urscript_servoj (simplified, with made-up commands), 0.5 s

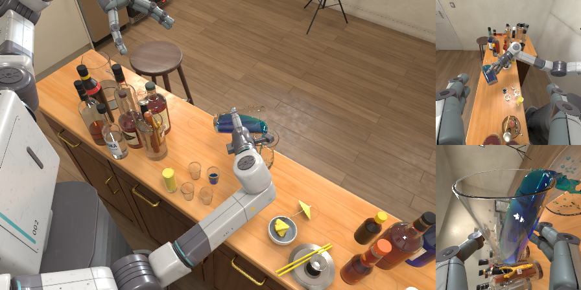R joints 49 -7 -27 58 -100 68 -79, 595 205 247, 3 95 -31, 22 -31 -92, 64, tips 0 -41 145, 12 40 146, -12 39 146. L joints 74 103 -40 119 -45 67 -116, 371 300 509, 54 -63 -57, -76 -65 0, 126, tips 0 75 145, 12 -74 147, -12 -74 147. Torso joints 431. Camera 447 -412 970, 9 60 -80, 99 -15 0
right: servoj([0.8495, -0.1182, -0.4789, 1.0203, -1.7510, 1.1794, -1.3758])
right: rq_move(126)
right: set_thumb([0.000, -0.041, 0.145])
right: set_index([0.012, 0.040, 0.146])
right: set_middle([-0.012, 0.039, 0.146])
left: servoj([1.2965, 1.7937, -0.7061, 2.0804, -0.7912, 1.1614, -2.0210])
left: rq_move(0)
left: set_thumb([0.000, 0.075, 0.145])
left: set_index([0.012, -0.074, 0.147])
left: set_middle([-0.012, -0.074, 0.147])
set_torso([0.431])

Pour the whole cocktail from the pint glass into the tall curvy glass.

right: servoj([0.8601, -0.1353, -0.4533, 0.9742, -1.7034, 1.2040, -1.3173])
right: rq_move(156)
right: set_thumb([0.000, -0.006, 0.135])
right: set_index([0.012, 0.010, 0.139])
right: set_middle([-0.012, 0.009, 0.139])
left: servoj([1.2969, 1.7947, -0.7065, 2.0812, -0.7906, 1.1611, -2.0212])
